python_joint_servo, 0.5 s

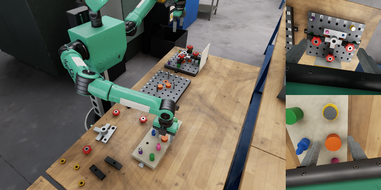R joints 100 21 -117 53 -68 78 -78, 780 -231 42, -1 0 -100, 97 25 -1, 61. L joints 12 114 10 117 122 -98 39, 387 453 285, 0 -1 -100, -18 98 -1, 110. Torso joints 567. Base. Camera 1070 -683 824, -50 54 -67, 75 66 -4
right.servo_j([1.746, 0.374, -2.042, 0.923, -1.188, 1.359, -1.353])
right.gripper.move(0.061)
left.servo_j([0.214, 1.994, 0.167, 2.043, 2.127, -1.704, 0.681])
left.gripper.move(0.110)
torso.move(0.567)
base.move(0.000, 0.000, 0.000)

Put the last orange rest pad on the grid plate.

right.servo_j([1.736, 0.371, -2.042, 0.919, -1.192, 1.349, -1.354])
right.gripper.move(0.047)
